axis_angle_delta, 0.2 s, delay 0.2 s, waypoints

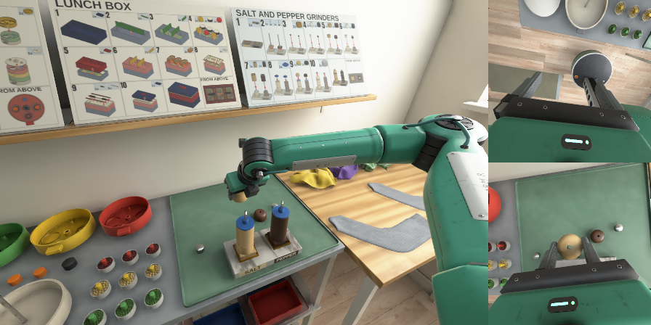R 604 -206 166, 50 4 -87, 8 -100 0, 48. L 335 383 335, 0 0 -100, 0 -100 0, 110. Base. Head -22 30. Camera 138 -33 567, 80 -32 -50, -37 -93 0

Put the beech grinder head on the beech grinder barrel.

right position: -8.2 1.7 6.6; rotation: -0.32 0.43 -0.84 0.8; gripper: 3.8
left position: 0.0 0.0 0.0; rotation: 0.79 -0.60 0.11 0.2
base: 0.0 0.0 0.0
head: 0.2 1.0
